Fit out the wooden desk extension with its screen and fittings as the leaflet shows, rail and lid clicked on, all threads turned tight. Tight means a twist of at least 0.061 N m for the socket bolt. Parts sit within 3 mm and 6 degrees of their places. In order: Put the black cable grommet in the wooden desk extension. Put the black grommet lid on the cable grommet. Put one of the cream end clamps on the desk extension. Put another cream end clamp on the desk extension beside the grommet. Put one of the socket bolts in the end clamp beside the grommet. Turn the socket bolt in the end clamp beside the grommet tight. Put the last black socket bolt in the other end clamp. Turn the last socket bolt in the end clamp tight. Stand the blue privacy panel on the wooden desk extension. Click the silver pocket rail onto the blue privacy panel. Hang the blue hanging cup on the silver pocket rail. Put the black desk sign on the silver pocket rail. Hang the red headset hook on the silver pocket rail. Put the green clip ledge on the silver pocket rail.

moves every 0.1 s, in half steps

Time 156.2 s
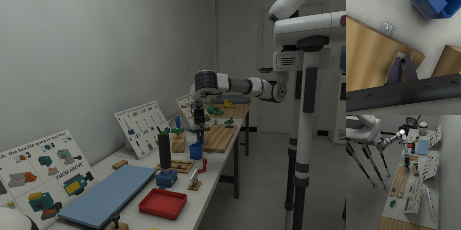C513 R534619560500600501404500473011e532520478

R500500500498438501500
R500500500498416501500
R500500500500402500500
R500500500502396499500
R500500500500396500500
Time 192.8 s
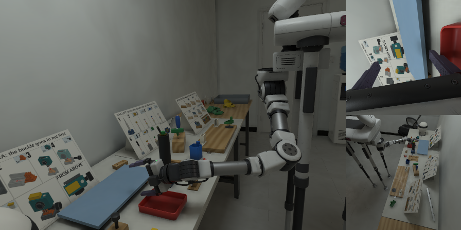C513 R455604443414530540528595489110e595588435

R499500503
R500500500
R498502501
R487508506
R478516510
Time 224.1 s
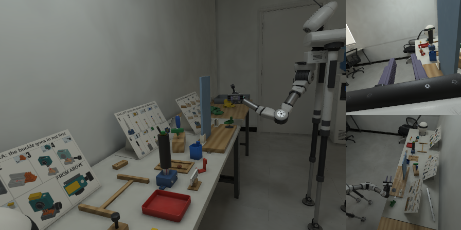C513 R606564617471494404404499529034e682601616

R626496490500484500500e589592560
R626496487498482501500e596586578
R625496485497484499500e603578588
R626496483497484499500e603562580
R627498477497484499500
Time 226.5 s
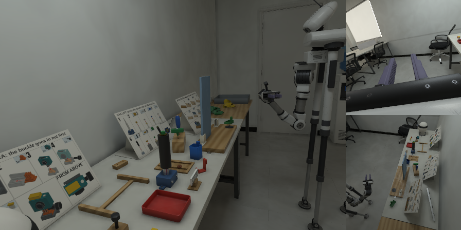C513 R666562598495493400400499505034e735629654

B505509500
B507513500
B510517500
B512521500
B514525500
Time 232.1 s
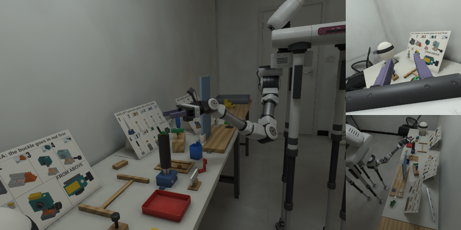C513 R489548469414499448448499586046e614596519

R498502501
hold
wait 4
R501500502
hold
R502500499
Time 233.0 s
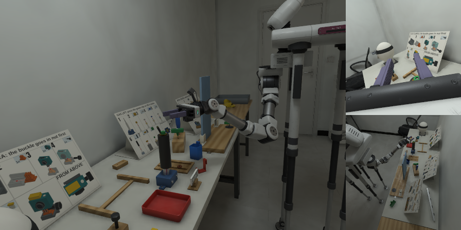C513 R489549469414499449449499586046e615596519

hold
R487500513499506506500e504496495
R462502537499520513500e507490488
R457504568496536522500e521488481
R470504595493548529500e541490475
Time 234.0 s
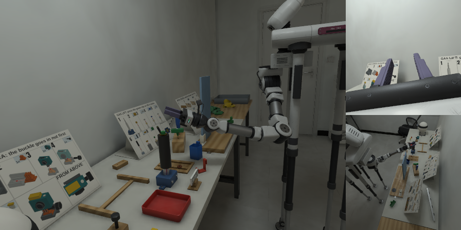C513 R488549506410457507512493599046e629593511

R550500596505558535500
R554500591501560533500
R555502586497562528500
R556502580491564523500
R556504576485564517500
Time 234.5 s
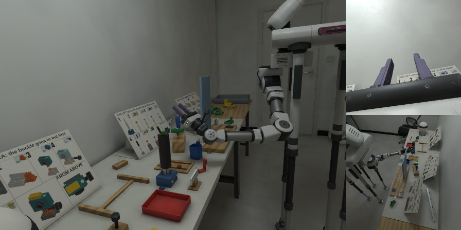C513 R502550529441436549562503578046e628587507

R557504570479564512500e463442477
R556506566474562508500e460436476
R556508561472560505500e458434480
R556510558468560500500e456434484
R556512554463558496500e458430487
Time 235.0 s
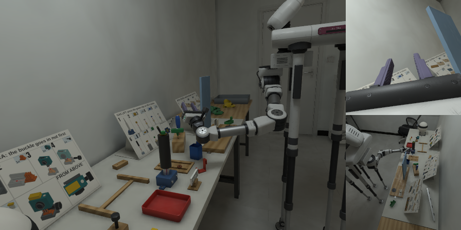C513 R517552546483450585593519530046e618571502

R554514551461556495500e457428493
R552516549458554492500
R550520546457550490500
R548526542454548490500
R543532539452544486500
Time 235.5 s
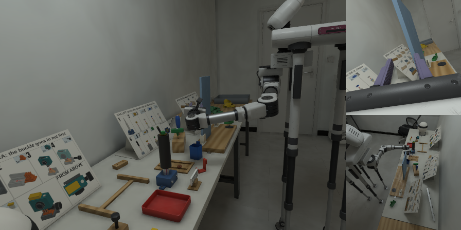C513 R531557559525486596596513477046e607554501

R535540537461534488500e463448510
R525550534476520492500
R516542523488510496500
R507520510
R502504503
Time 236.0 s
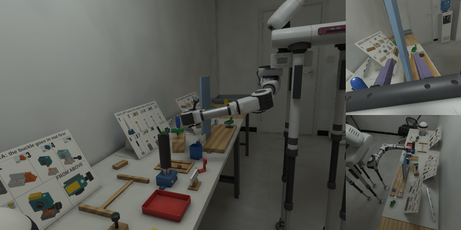C513 R537567566541503591591500459046e602548503

hold
hold
R503508515
R511514531500502500500
R517512539
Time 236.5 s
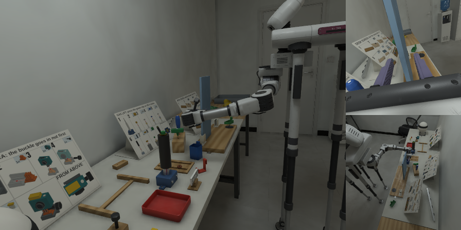C513 R538568569542503591591500458046e602549503

R518506541501502502500e503502498
R515504536e503496498
R512502528
R507500514
hold
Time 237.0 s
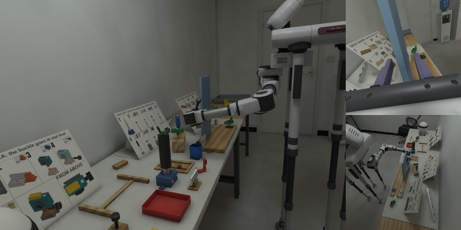C513 R542569577543503590590501457046e604550502

hold
R500500500500500500460
R500500500500500500460
R500500500500500500460
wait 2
R500500500500500500470
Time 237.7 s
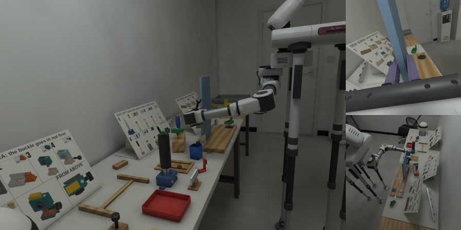C513 R542569577543503590590501457012e604550502

hold
hold
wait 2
Re504510499
Re506524501
Re507536503
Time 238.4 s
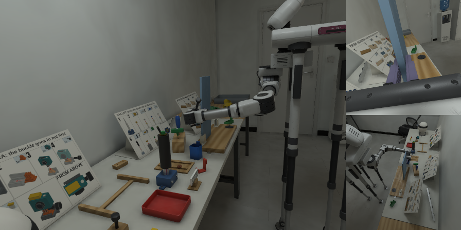C513 R542569577543503590590500457012e604552502

R500494500e508530502
R501468502e509516499
R502434503e507494496
R502404503503500501500e503472493
R503392505499502503500e496448493
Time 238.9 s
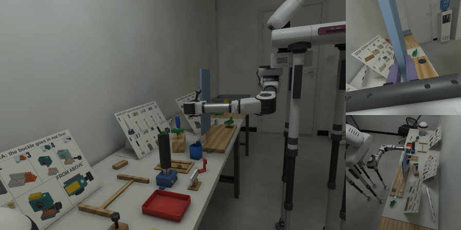C513 R542555578543506590590501457012e606552502

R508406516484506508500e492424496
R516426528468510517500
R518444534460510520500
R519456538462510519500e492402513
R521468541462508516500
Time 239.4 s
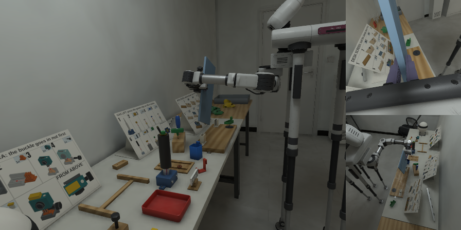C513 R547539586546543578586499450012e603527503

R522476543461506517500
R521488546461504517500
R521498546462502519500e495434525
R521506546460502520500e490456524
R520512544461500521500e481478522
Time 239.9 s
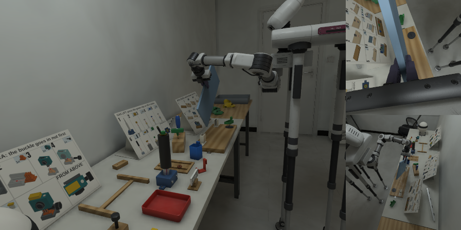C513 R553538599535578552586495449012e602506509

R517520544461498521500e474490522
R515530540462496523500e471492525
R515542536464496522500e466496525
R514550532464494522500e461500529
R511560527464494522500e456504535
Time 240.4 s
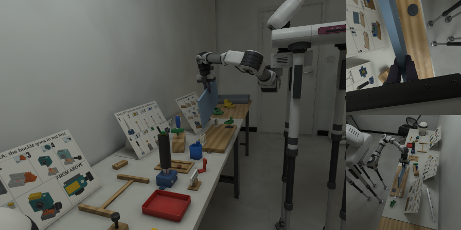C513 R557550609512597519589498455012e594503517

R510564522464494522500e449514539
R507562517473496518500e450534529
R505552511485498510500e458548516
R502528503e475536510
Re492514503
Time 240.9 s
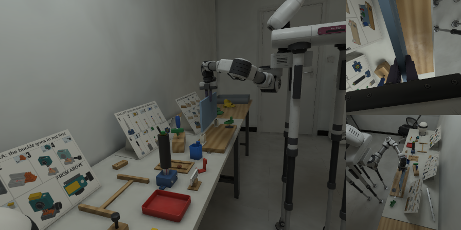C513 R558564612500600501591500459012e583510524

R502496499500500500500
hold
hold
R502498499
R505498497503500498500
R506500494
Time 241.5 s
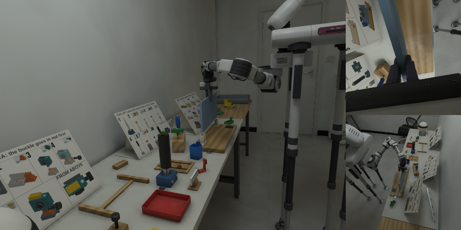C513 R558564612501600502591500459012e583511523

R506500494503500498500
R504500495
R501500497503500501500
R499502498
R500504500502500499500
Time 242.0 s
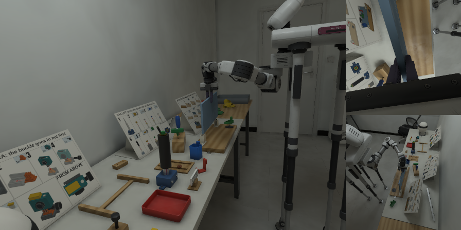C513 R559565610501600504591501458012e584512521

R500506500
R500508500
R501508497
R498506494
R496502491
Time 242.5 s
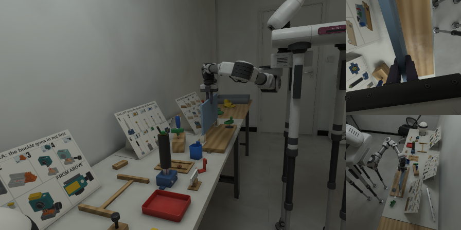C513 R559567610501600503591500458012e584513521

R495502489
R496506491500500500500
R497512492
R497514495498500501500
R500512500498500501500
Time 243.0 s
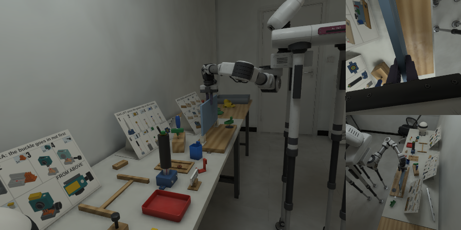C513 R558569609500600502591500458011e584513520

R503510505
R504516507500500500500
R504522509
R505530511497500499500
R505540511
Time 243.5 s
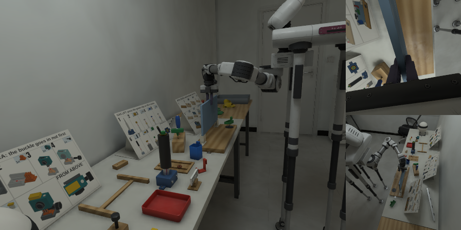C513 R559569609500600502591501459012e583513521

R503548508
R502544506
hold
R502534503
hold
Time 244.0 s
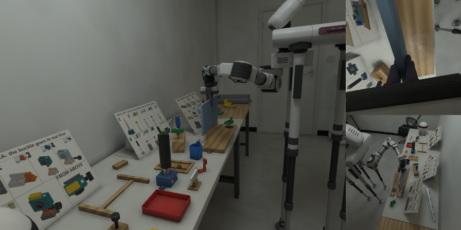C513 R559571610500600501591501459011e583513522

R502526503
R499498503
R499468503
R501448502
R503448501
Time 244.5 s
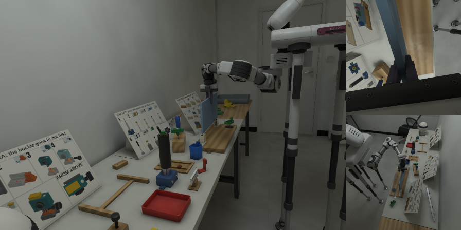C513 R559566611500600501591500458012e583511523

R502472499
hold
hold
hold
R500502500502500499500
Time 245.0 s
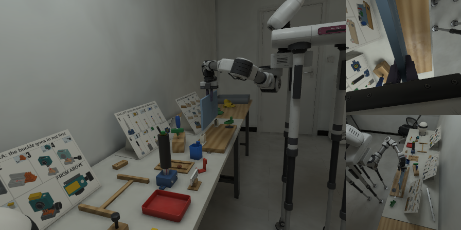C513 R559563610500600501591500458012e584510523

R501508502
R501510502502500499500
R500508500502500499500
R501504497503500498500
R501502497
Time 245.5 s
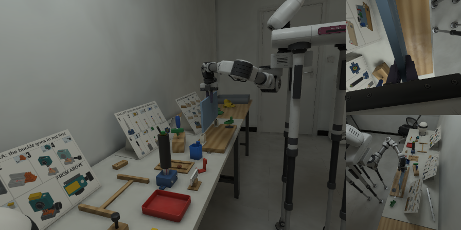C513 R559565611502600502591500458012e584512522

R500502500
R500504500
R500508500
R502510499
R501508497
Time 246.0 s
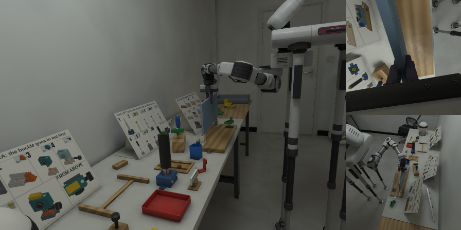C513 R559568610502600503591499458012e584513521

R498504494
R496502491
R495500489
R497500492
R500502500498500501500
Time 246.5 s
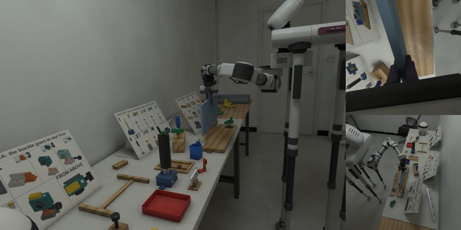C513 R558569608502600503591499458012e585515520

R502504503497500502500
R503506505497500502500
R503506505497500502500
R502508503
R502512506
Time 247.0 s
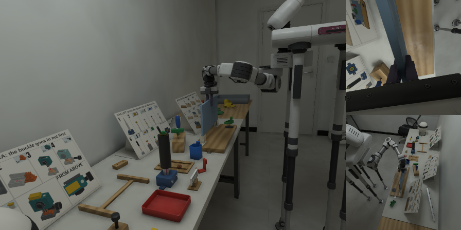C513 R559571609500600500591500458012e583514521

R503520508
R503530508
R502538503
R501540504
hold
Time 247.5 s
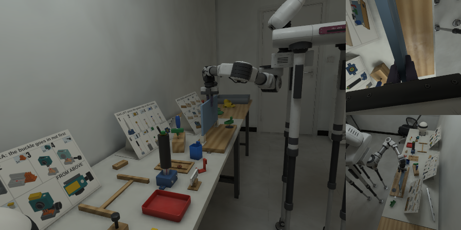C513 R559572610500600500591500459012e583514522

hold
R502534503
R502528503
R502500503
R499470503
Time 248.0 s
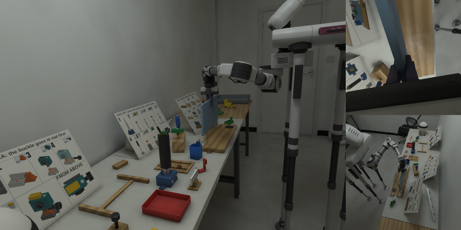C513 R559572610500600500591500459012e583514522

R501452502
R503450501
R502472499
hold
hold
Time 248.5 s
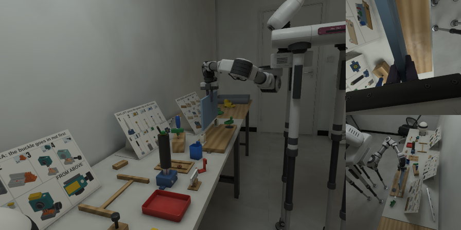C513 R559564610500600500591500458012e584510522

hold
R501502502
R499506503502500499500
R501508502503500498500
R500506500
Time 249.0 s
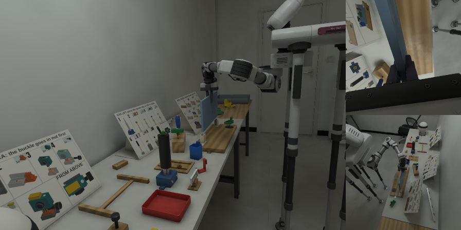C513 R559566611501600502591500458012e583512522

R500504500503500501500
R500502500
R501502497502500499500
R501504497
R500508500
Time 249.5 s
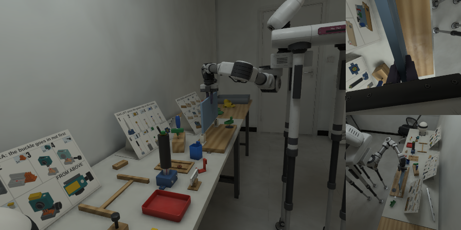C513 R559567610501600503591500458012e584513521

R500510500
R501508497
R498504494
R496500491
R495500489
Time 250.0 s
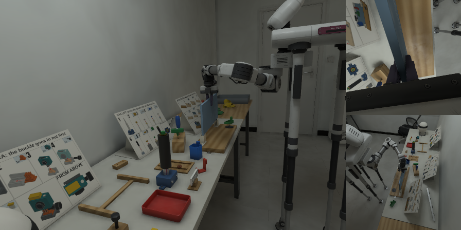C513 R559570609501600503591500458012e584515520

R497500492
R500502500498500501500
R502504503497500502500
R503506505496500501500
R502506503496500501500
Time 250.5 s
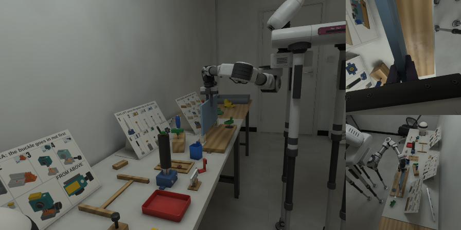C513 R558572609500600501591500459012e584514521

R502508503
R503512505
R504520509
R503530508
R502538506
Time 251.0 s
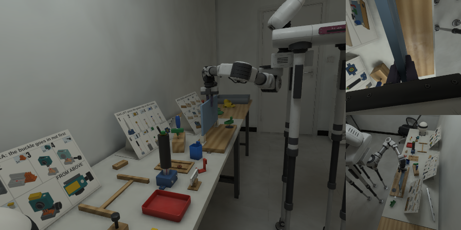C513 R559572610500600500591500458012e582514522

R502540503
hold
hold
R501506504
R499474503
